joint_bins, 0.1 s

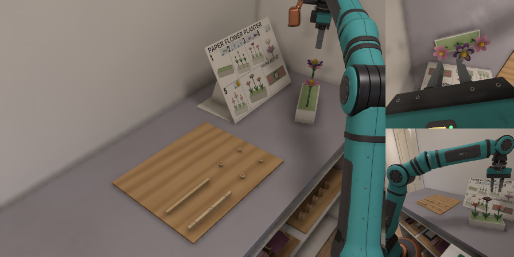R joints 31 22 60 0 97 -76, 753 -422 261, 0 0 -100, -70 71 0, 31. Camera -219 568 819, 73 -36 -58, -45 -89 -1

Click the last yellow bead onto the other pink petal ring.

128 126 128 128 129 128 164
